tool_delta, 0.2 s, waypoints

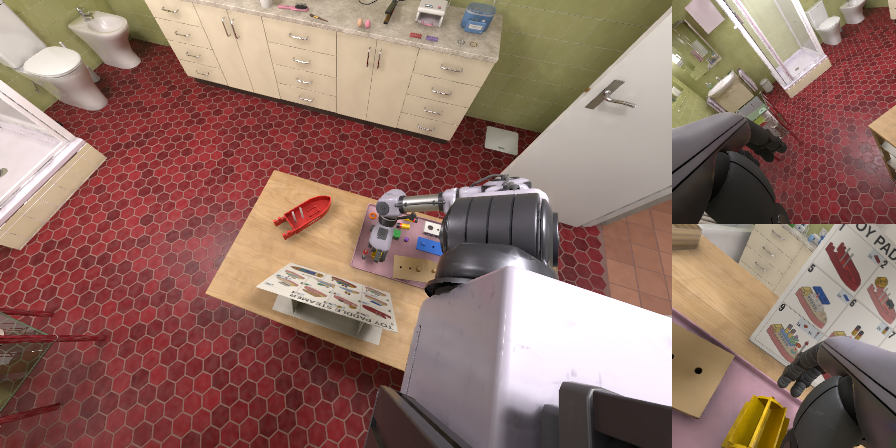R 179 900 304, 0 100 0, -30 0 -95, 68, tips 15 5 125, 24 89 126, 5 89 125, -11 40 66, -27 38 60. L -181 282 -306, 0 100 0, 94 0 -35, 96, tips 15 12 123, 26 -105 124, 5 -106 125, -16 -106 122, -40 -102 103. Base. Head -69 65. Camera 980, 0 91 42, 100 0 0

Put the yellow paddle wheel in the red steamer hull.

R500499502500500500501t500500500i500499500m500500500r500500500l500499500 L500500500 B500500500 E500500
